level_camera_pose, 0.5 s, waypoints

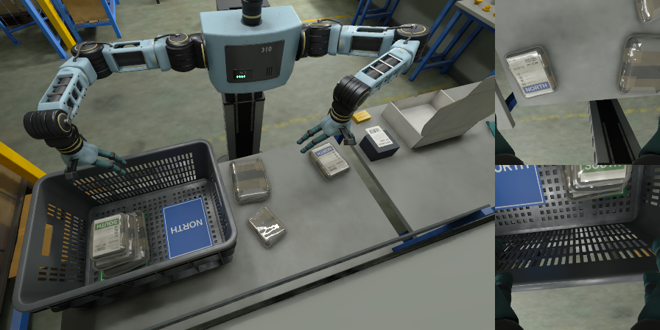R -457 636 372, 0 100 0, -98 0 -21, 112, tips 19 -75 125, 19 76 125, -19 76 125, -19 -75 125. L 276 621 480, 0 100 1, -98 0 -19, 112, tips 18 88 117, 19 -89 117, -19 -88 118, -19 89 117. Base. Camera 966, 1 84 54, 100 -2 0
R386659343500600500402500479112t500500500i500500500m500500500r500500500 L569655370500600501402500481112t500500500i500500500m500500500r500500500 B500500500

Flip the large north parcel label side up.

Ri500501500 Lm500499499 B411603437
